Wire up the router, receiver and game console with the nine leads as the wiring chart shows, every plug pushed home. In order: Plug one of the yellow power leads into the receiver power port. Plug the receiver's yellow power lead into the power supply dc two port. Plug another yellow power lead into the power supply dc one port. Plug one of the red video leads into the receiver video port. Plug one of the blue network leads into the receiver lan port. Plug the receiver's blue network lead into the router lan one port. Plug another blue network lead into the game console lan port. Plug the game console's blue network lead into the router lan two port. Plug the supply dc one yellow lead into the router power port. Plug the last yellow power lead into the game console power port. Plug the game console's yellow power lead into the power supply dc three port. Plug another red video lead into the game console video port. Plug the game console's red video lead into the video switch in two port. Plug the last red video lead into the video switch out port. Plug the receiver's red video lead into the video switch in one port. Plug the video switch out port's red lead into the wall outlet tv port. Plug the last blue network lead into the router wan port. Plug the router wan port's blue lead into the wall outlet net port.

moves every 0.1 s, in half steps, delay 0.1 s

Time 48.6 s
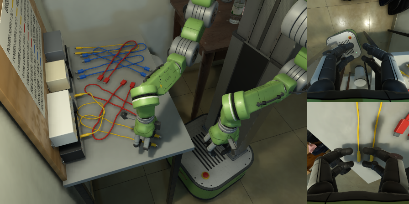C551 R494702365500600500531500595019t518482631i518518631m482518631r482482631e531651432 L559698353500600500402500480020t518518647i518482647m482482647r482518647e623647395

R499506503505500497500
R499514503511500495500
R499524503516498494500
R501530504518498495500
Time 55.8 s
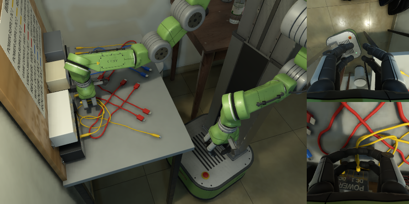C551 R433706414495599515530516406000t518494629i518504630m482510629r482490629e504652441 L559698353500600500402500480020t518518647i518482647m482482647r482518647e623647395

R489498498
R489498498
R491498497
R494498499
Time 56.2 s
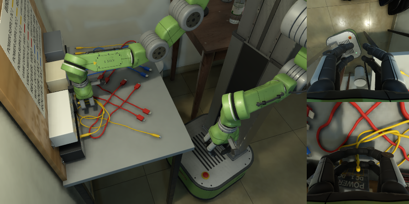C551 R430706414495599515531516406000t518494629i518504630m482510629r482490629e502651440 L559698354500600500402500480020t518518647i518482647m482482647r482518647e623647395

hold
R497498499
Rm500466469
R497498499
Rt500523480
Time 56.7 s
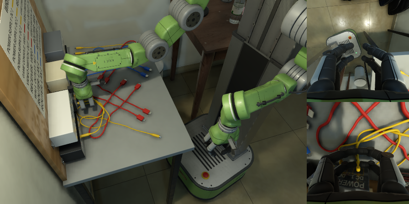C551 R430706414495599515531516406000t518494629i518504630m482510629r482490629e501650440 L559698354499600500402500480020t518518647i518482647m482482647r482518647e623647395

R494498499
R491498497
R485498496
R482498495
R483498497
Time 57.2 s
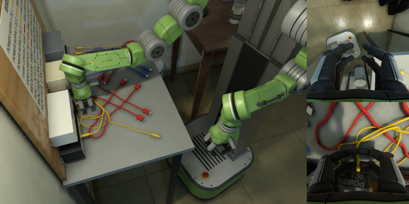C551 R429706413495599515531515406000t518494629i518505630m482510629r482490629e500650439 L559698354499600500402499480020t518518647i518482647m482482647r482518647e623647395

R482498495
R486498497
R493498500
R496498501
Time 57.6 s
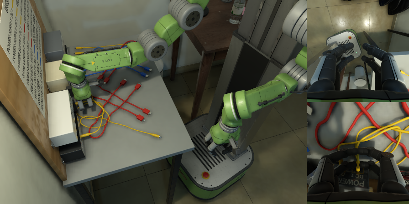C551 R429706413495599514531515406000t518494629i518505630m482510629r482490629e500649439 L559698354499600500402499480020t518518647i518482647m482482647r482518647e623647395

R500498500
hold
hold
R498498501
hold
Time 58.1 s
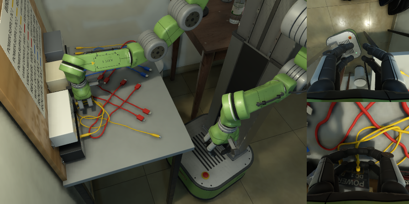C551 R429706413495599515531515406000t518494629i518505630m482510629r482490629e500650439 L559698353499600500402500480020t518518647i518482647m482482647r482518647e623647395

Rt500522480
Rt500516486i500474476m500474479r500527479
Rt500501496i500494493m500491494r500509494
Rt500491501i500510500m500505501r500495501
Rt501490501i500513500m500508501r500492501
Rt501490502i500514502m500508502r500492502
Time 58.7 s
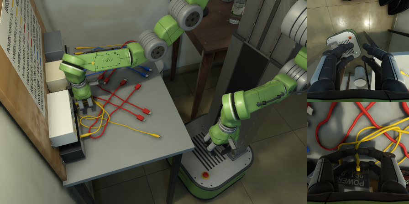C551 R429705413495599515531515406000t518490629i518506629m482511629r482489629e500650439 L559698353499600500402500480020t518518647i518482647m482482647r482518647e623647395

Rt500496501i500507501
Ri500501501m500501501r500499501
R504496502t500501500i500499500
R506490501t500501500m500499500r500501500
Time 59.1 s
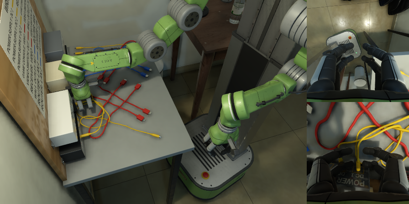C551 R428706413495599515531516406020t518482631i518518631m482518631r482482631e500650439 L559698353500600500402500480020t518518647i518482647m482482647r482518647e623647395

R508484502
R521474506
R534462511499500498500
R547454517491500497500
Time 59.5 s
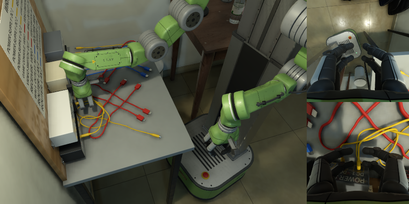C551 R430702414495599515531516406019t518483631i518517631m482517631r482483631e502650440 L559698353500600500402500480020t518518647i518482647m482482647r482518647e623647395

R551450519484500494500
R539458515483500492500
R523468509483500492500
R509484503489500495500
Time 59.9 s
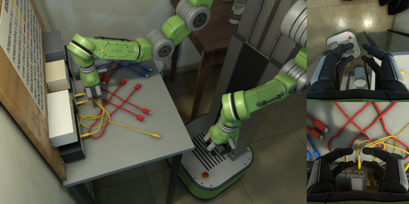C551 R440692417498600503532504405019t518483631i518517631m482517631r482483631e508652446 L559698354499600500402500480020t518518647i518482647m482482647r482518647e623647395

R503494501
hold
hold
hold
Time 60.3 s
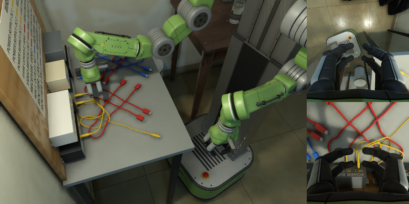C551 R441691417500600500532500405019t518483631i518517631m482517631r482483631e508652446 L559698353500600500402500480020t518518647i518482647m482482647r482518647e623647395

hold
Rt500498502i500502502m500502502r500498502
Rt500486511i500513511m500514511r500487511
Rt500469516i500534517m500534517r500466517
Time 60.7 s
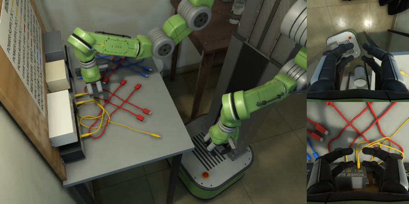C551 R441691417500600500532500405019t518482631i518518631m482517631r482482631e508652446 L559698354500600500402500480020t518518647i518482647m482482647r482518647e623647395

Rt500453513i500544513m500544513r500456513
Rt500459505i500538505m500538505r500462505
Rt500475499i500526499m500526499r500474499
Rm500513498r500487498
